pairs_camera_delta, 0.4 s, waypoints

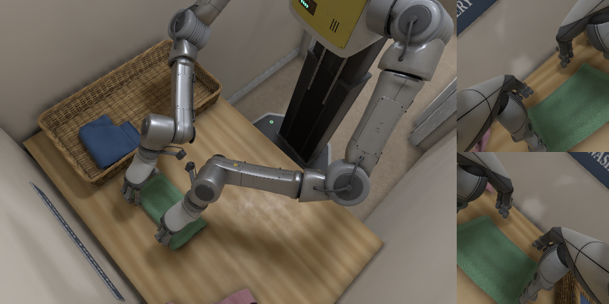R -251 109 1073, -2 41 91, -62 71 -34, 103, tips 9 -7 134, 24 111 135, 7 113 136, -11 113 131. L -148 213 1026, -1 42 91, 81 -53 25, 104, tips 9 10 133, 25 -112 135, 7 -113 135, -12 -114 131. Base. Camera 1089, 6 -46 -89

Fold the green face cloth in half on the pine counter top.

R: position x=-3 y=+2 z=-1 grip=-3 thumb thumb_x=+1 thumb_y=+1 thumb_z=+0 index index_x=+0 index_y=-3 index_z=+0 middle middle_x=+0 middle_y=-4 middle_z=+0 ring ring_x=+0 ring_y=-4 ring_z=+0 | L: position x=-2 y=+2 z=-1 rotation rx=+0.1 ry=-0.2 rz=-0.5 grip=-7 thumb thumb_x=+1 thumb_y=-7 thumb_z=+1 index index_x=+0 index_y=+7 index_z=+1 middle middle_x=+0 middle_y=+5 middle_z=+0 ring ring_x=+0 ring_y=+5 ring_z=+0 | base forward=+0 left=+0 turn_left=+0.0
